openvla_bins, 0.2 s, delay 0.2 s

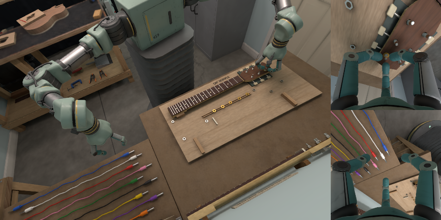R -217 134 642, 16 52 84, 57 -74 35, 80, tips 0 -48 147, 42 24 147, -42 24 147. L 538 -222 838, 16 51 84, -98 1 19, 18, tips 0 17 133, 15 -8 133, -15 -9 133. Base. Camera 739, -16 -52 -84

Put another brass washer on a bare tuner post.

128 128 128 128 128 128 143 128 128 128 128 128 128 128 128 128 105 152 118 120 103 87 33 128 128 128 128 128 128 128 128 128 128 128 128
